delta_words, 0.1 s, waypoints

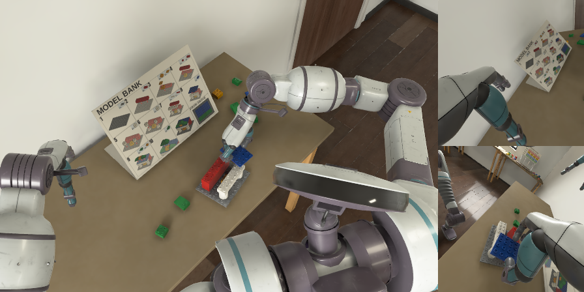R 54 1126 714, 0 100 0, -71 0 -70, 29, tips 24 24 134, 25 92 135, 9 55 79. L -398 908 501, -1 100 0, 27 0 -96, 119, tips 22 14 152, 30 -130 154, 6 -130 154. Base. Camera 1240, 0 84 55, 100 0 0

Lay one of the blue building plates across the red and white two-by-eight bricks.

R left 27 down 26 near 24 ccw 12 close 15t501512497i502489497m500500500 L up 1 tipaway 0
